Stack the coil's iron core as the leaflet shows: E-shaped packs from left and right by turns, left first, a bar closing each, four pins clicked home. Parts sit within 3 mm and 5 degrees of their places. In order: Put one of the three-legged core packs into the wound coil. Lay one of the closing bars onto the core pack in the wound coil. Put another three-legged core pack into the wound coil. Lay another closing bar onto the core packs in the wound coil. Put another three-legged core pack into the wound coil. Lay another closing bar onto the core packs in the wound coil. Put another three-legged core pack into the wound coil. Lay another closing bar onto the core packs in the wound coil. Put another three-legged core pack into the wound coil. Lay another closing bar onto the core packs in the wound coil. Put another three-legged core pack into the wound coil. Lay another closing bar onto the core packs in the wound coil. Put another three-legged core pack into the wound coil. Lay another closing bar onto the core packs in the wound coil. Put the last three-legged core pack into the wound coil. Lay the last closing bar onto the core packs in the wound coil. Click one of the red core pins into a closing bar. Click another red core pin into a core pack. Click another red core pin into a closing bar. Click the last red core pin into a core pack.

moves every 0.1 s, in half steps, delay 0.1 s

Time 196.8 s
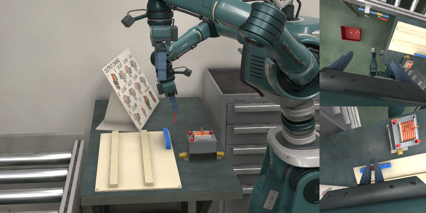C519 R520663726527596503507501400010e555590779 L501588587500600500493500600110e557550540

R549466419
R552468419e468490485
R555474419e460488476 Le502496501
R558482418e454494471
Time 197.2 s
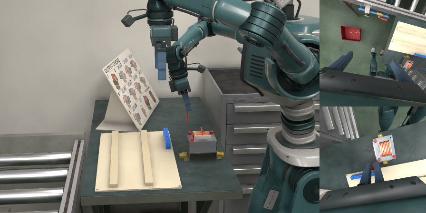C519 R531657710527596503507501400010e548588775 L501588587499600500493500600110e557549540

R561488421e449500464
R565502429e449504462
R566518443e452510464
R555534470
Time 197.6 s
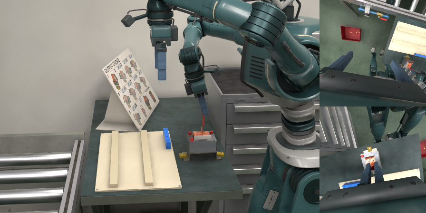C519 R547658694527596503507501400010e536589767 L501588587499600500493500600110e557549540

R538544494498500499500
R520540503
R509526505
R503514503
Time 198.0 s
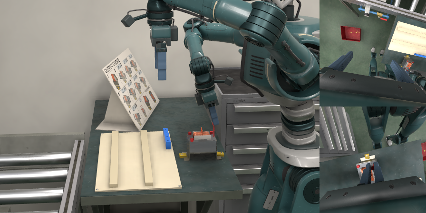C519 R551665694528596502507500400010e536594766 L501588587499600500493500600110e557549540

hold
hold
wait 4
R497502500497500500500
R497502500494500501500
